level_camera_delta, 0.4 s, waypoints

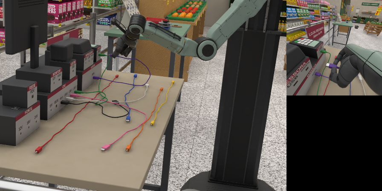R -111 429 2080, -49 87 12, 21 -2 98, 2, tips 22 40 128, 24 69 131, 8 55 76, -14 52 67. Base. Camera 574, 2 28 96, 100 -7 0

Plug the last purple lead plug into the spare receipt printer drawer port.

R454520478499504500498t503521489i505480487m500500500r500499500 B500500500
